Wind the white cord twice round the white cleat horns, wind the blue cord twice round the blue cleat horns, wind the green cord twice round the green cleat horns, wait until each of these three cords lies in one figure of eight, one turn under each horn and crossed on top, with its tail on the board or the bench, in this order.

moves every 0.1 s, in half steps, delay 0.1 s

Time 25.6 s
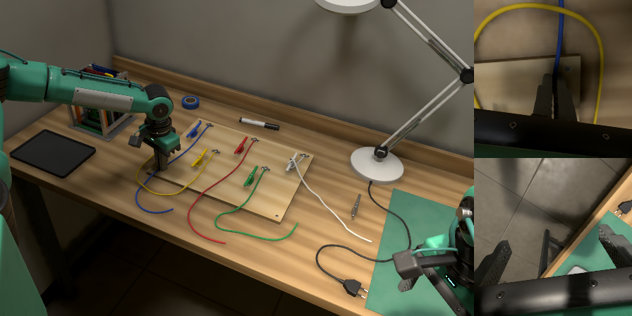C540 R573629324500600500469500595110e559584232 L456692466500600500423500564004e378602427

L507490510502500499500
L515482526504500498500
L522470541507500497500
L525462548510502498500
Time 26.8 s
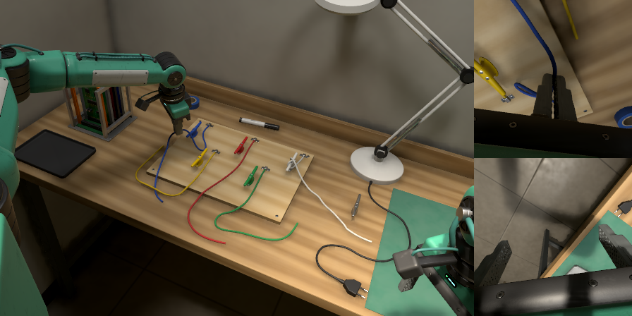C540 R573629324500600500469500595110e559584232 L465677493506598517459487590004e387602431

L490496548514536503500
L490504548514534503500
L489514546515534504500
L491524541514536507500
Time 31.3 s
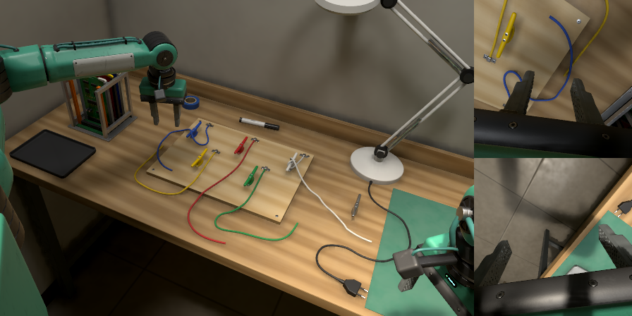C540 R573629324500600500469500595110e559585232 L459663476501600504400501495047e377602427

L490526437491426499500
L493522449494444501500
L495508474496474502500
L499500492498494501500
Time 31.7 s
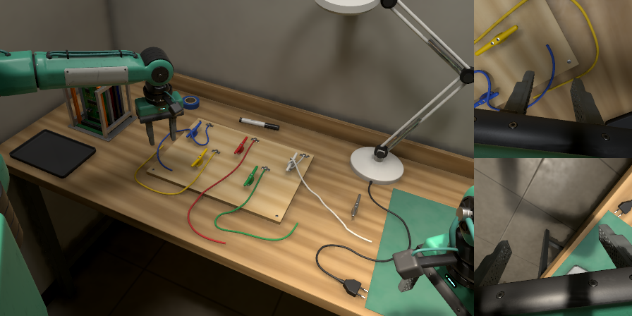C540 R573629324500600500469500595110e559585232 L458668466500600500410500457047e374602425

hold
hold
hold
L490526513502500499480
L481558528502498499500
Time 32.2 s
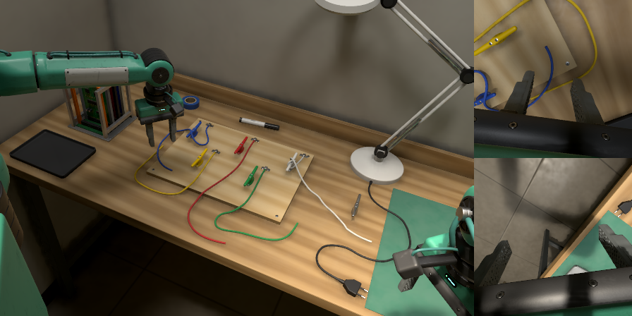C540 R573629324500600500469500595110e559585232 L458669466500600500410500457047e374602425

L478572529
L481568526
L486558517
L493550509
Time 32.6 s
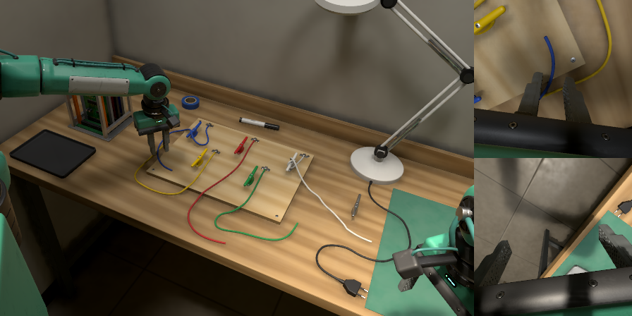C540 R573629324500600500469500595110e559585232 L453684473500600500410500456027e377602426

L497540503
L497530499
L498514496
L498508496
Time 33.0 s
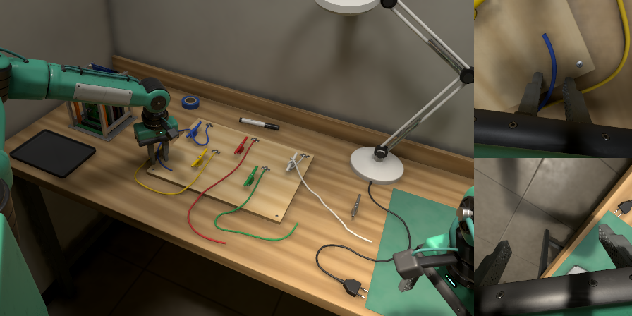C540 R573629323500600500469500595110e559585232 L453692474500600500410500456026e379602427

hold
hold
L498504496499500498474
L498500496
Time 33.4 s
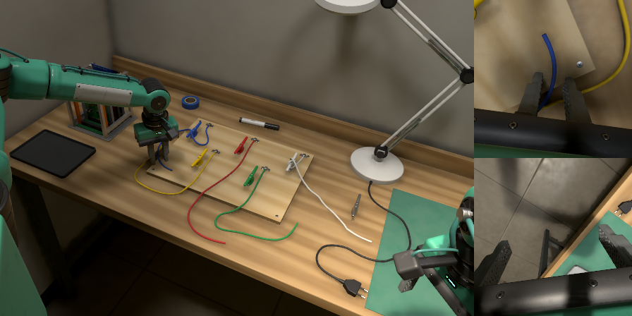C540 R573629324500600500469500595110e559585232 L452692473499600500410499456014e379602427

hold
L502498499
hold
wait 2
Re501502506 L502462495504510498500e487506495
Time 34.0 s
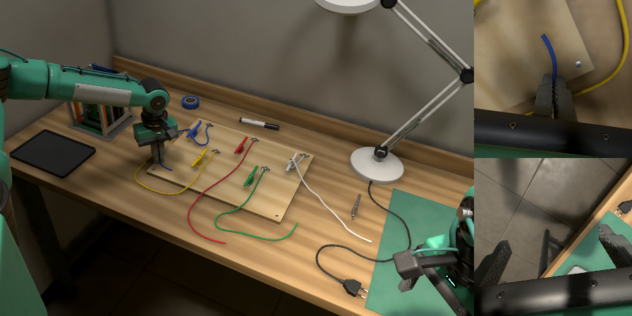C540 R573629324500600500469500595110e559585232 L453692474500600500410500456004e379602427

L503424492507522497500
L501398487510530498500
L499390483513534499500
L505388481514534498500
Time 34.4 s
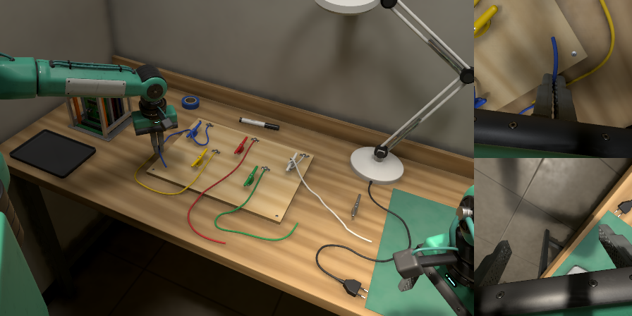C540 R573629324500600500469500595110e560585232 L453675472502600506404504473004e370602423

L508392477516534497500e476510484
L515396470517532499500
L522398460517530499500
L525404457518530501500
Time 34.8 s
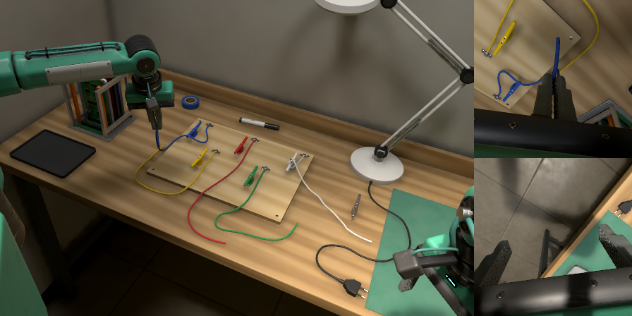C540 R573629324500600500469500595110e560585232 L456653467507598517400507498004e366604421

L520416461518530501500
L486448488516532502500
L449480522515534504500
L424502550511532506500e450512465
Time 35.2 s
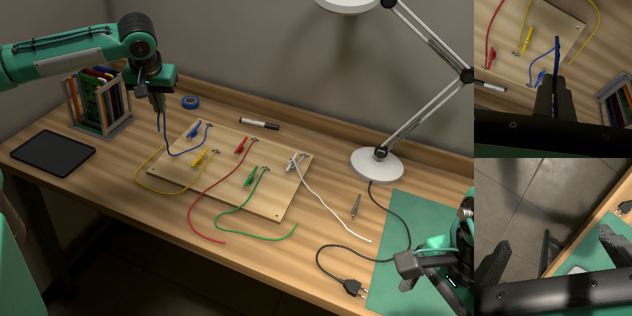C540 R574629324500600500469500595110e560585232 L456638462511596527403505523004e361604417

L416514564511528506500e455514465
L420520573512528508500e467506473
L428520581512528508500e476504480
L438514589512528508500e490502491
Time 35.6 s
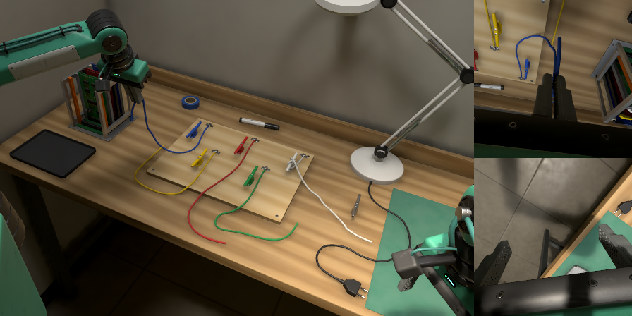C540 R573629324500600500469500595110e560585232 L439642477513594532410498544004e353606411

L450508597515530509500e507498506
L466498604517530510500e524498520
L484486609517530510500
L500474607517532510500
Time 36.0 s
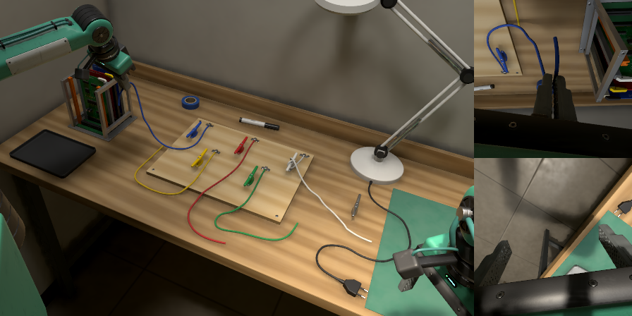C540 R573629324500600500469500595110e560585232 L430643500516591538423487563004e357605414

L512460604517530510500
L520446598515528511500
L527438593516528513500
L536432585516528513500
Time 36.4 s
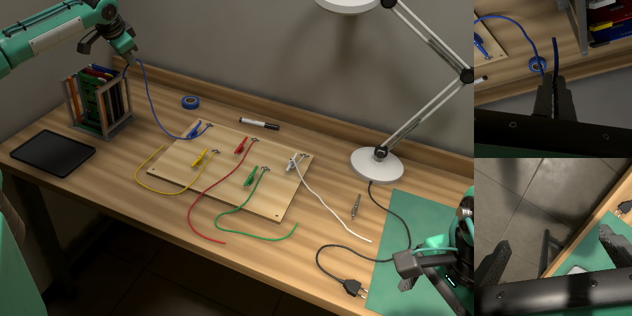C540 R573629324500600500469500595110e560585232 L433635522518588543441475577004e372602424

L545428574516528513500
L558424560515530515500
L569426544513530516500
L581436517512532517500
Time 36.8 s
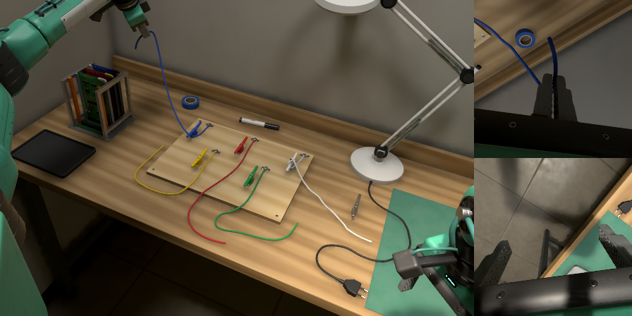C540 R573629324500600500469500595110e560585232 L443620538520586548463461584004e393598432

L589446490510532519500
L593458469510532519500
L596468455510530518500
L596478444508528514500
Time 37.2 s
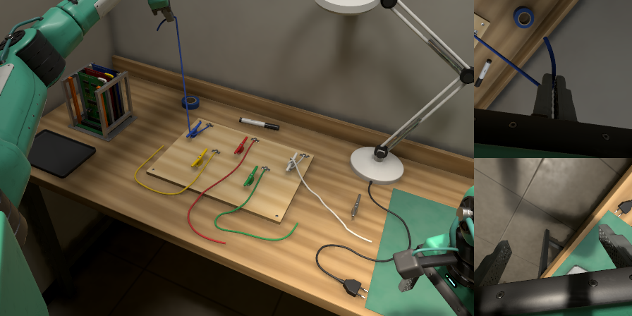C540 R574629324500600500469500595110e560585232 L462611536519585549490452587004e404595434

L597486437505526513500e530488504
L595492438504522514500
L595494438505522513500
L593502438505522511500
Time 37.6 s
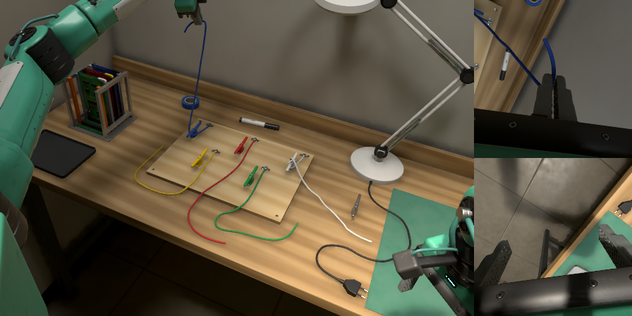C540 R573629324500600500469500595110e560585232 L484608523520585550511448585004e409594435

L591510439505520511500
L587522439502516510500
L582538437501512506500
L568556440
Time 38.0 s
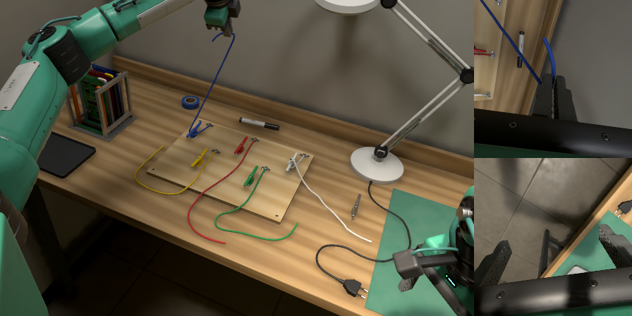C540 R573629324500600500469500595110e560585232 L503613510519585549527447580004e417594435

L552574448498502501500
L535590461
L521600478496500502500e511516500
L505600507494500502500
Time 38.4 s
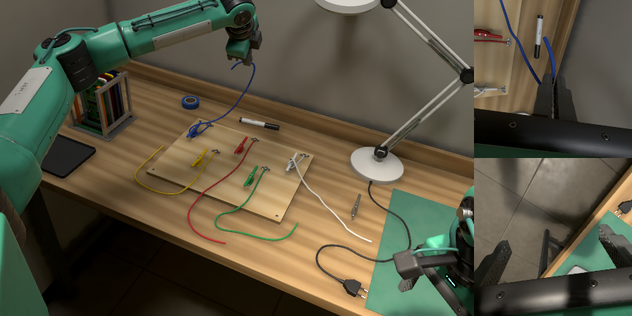C540 R573629324500600500469500595110e560585232 L514631500519585548529448580004e419598436

L494588531
L491554525497500499500
hold
hold
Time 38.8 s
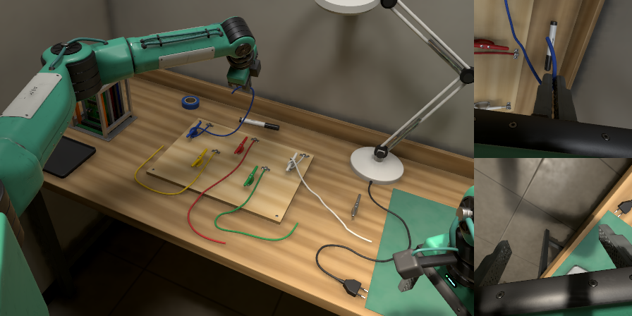C540 R573629324500600500469500595110e560585232 L514647505518587546529451582004e420601436

hold
hold
L499498498
hold
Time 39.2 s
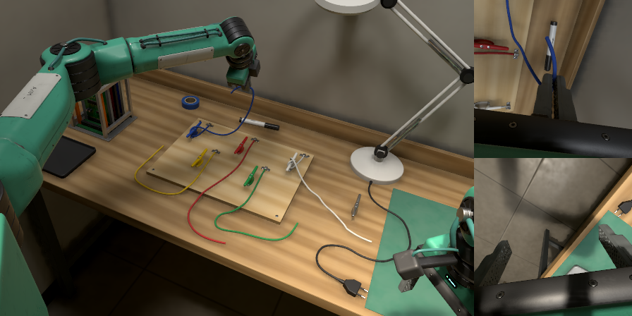C540 R573629324500600500469500595110e560585232 L513646505519587546529451582004e420601436

L499498498
hold
hold
hold
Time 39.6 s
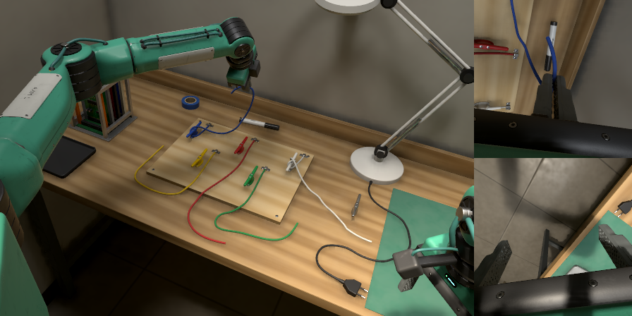C540 R573629324500600500469500595110e560585232 L514647505519587546529451582004e420601436

hold
hold
L483524531499500503500
L465552565
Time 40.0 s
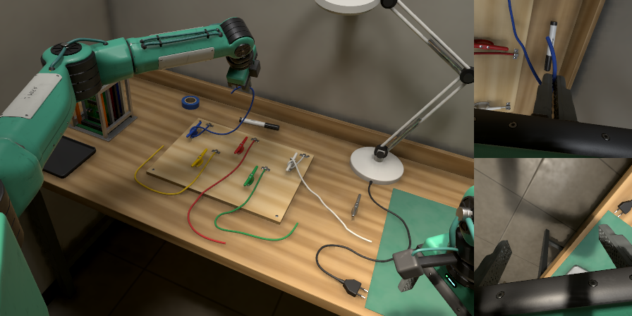C540 R573629324500600500469500595110e560585232 L513647506519587546529451582004e421602436

L449558580497494497500
L441546580497486493500
L428532572497478488500
L419526559497470484500
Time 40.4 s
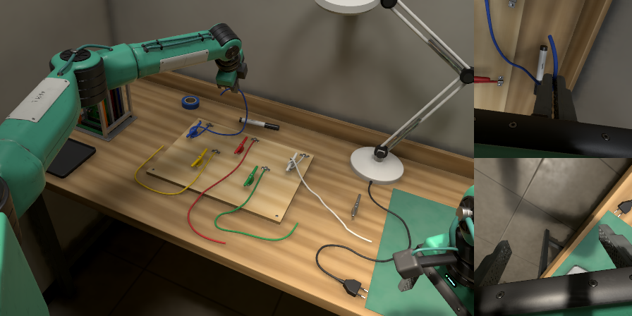C540 R573629324500600500469500595110e560585232 L502659523518588544522453585004e423606435

L404522541495466483500
L395516525493466483500
L391510505489468485500e431492497
L392506485487468486500e421486494
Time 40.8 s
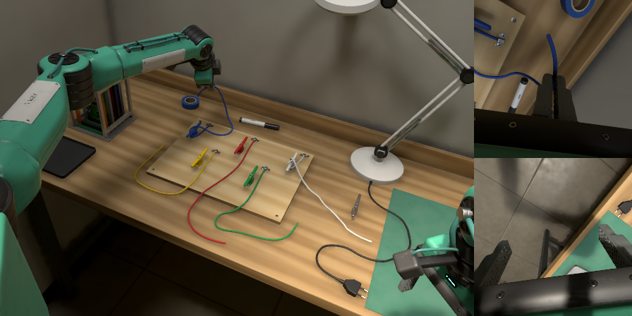C540 R573629324500600500469500595110e560585232 L482664532517588545494456589004e410606435

L393496469487468486500
L397488457486468488500
L404474448486470488500
L413460439489472489500
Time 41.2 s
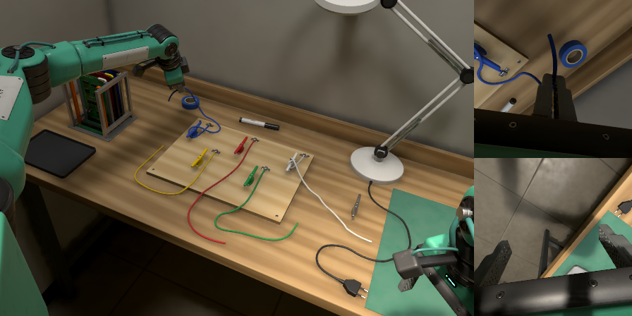C540 R573629324500600500469500595110e560585232 L459664525515590540469466589004e387601431

L422446435490474491500
L432434433490476491500e422486464
L443422437491480493500e436494467
L451414442491482495500
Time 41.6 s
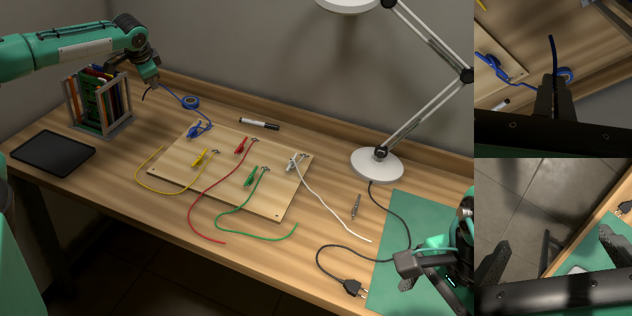C540 R573629324500600500469500595110e560585232 L443652512514592537450474583004e368598422

L465406448491484495500
L480400452493484494500
L509400461493480494500
L541406469492476492500
